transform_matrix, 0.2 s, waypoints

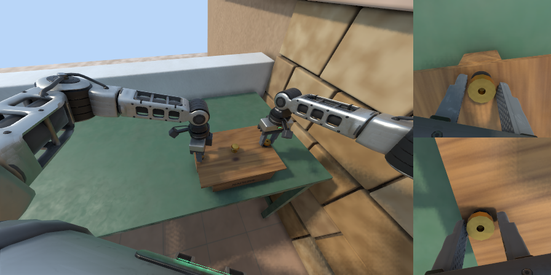R 550 -149 93, 0 0 -100, -43 90 0, 38. L 422 113 93, 0 0 -100, 100 9 0, 38. Base. Head 13 48. Camera 117 18 547, 65 15 -74, 22 -97 0
right matrix: -0.904 -0.427 -0.003 0.550 -0.427 0.904 0.000 -0.149 0.003 0.002 -1.000 0.093; gripper: 0.038
left matrix: -0.095 0.996 -0.001 0.422 0.996 0.095 0.001 0.113 0.001 -0.001 -1.000 0.093; gripper: 0.038
base: 0.000 0.000 0.000
head: 0.225 0.839

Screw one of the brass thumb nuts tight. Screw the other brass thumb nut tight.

right matrix: -0.906 -0.424 -0.003 0.550 -0.424 0.906 0.000 -0.150 0.003 0.002 -1.000 0.093; gripper: 0.003
left matrix: -0.091 0.996 -0.001 0.421 0.996 0.091 0.001 0.113 0.001 -0.001 -1.000 0.093; gripper: 0.004
head: 0.227 0.839
